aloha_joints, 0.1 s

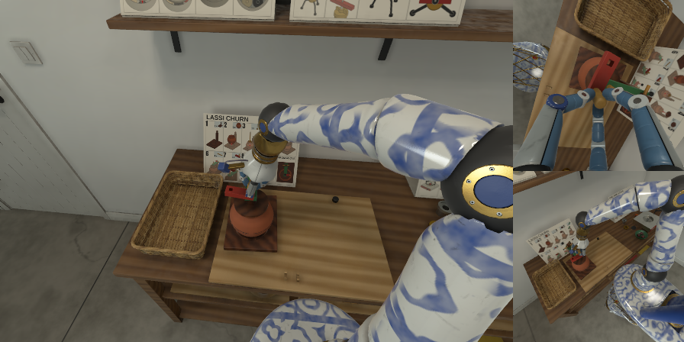R joints 37 18 71 111 -15 47 46, 451 214 325, 17 24 -96, 98 -13 15, 14, tips 0 -14 147, 13 8 147, -14 7 148. Torso joints 579. Base. Camera 20 159 826, 70 7 -71, 9 -100 0
[0.646, 0.319, 1.248, 1.942, -0.254, 0.828, 0.799, 0.10, 0.000, -0.014, 0.147, 0.013, 0.008, 0.147, -0.014, 0.007, 0.148, 0.579, 0.000, 0.000, 0.000]

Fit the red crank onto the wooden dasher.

[0.658, 0.407, 1.241, 1.780, -0.293, 0.967, 0.725, 0.00, 0.000, -0.005, 0.142, -0.001, 0.002, 0.140, 0.001, -0.001, 0.139, 0.580, 0.000, 0.000, 0.000]
